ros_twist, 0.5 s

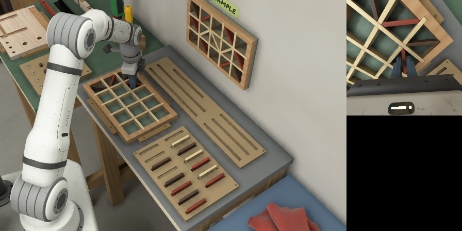R 422 453 15, 0 0 -100, 50 87 0, 11. Camera 195 -602 1049, 23 62 -75, 94 -34 0

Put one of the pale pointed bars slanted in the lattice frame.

twist: {linear: {x: 0.000, y: 0.000, z: 0.026}, angular: {x: 0.00, y: 0.00, z: 0.01}}
gripper: {position: 0.020}
